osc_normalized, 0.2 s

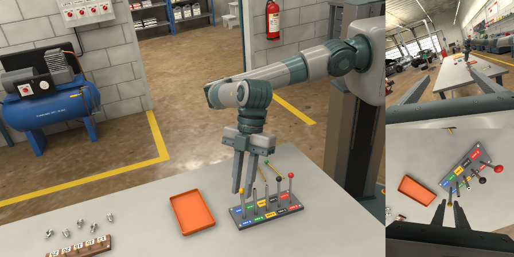R 476 -682 115, 26 -24 -93, 69 73 0, 24. L 542 36 290, 19 -98 -7, -97 -18 -15, 128. Camera 1068 -781 664, -87 0 -50, 8 99 -15

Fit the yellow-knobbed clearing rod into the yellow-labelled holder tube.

[0.000, 0.003, -0.002, 0.000, 0.000, 0.000, 0.83, 0.000, 0.000, 0.000, 0.000, 0.000, 0.000, -1.00]
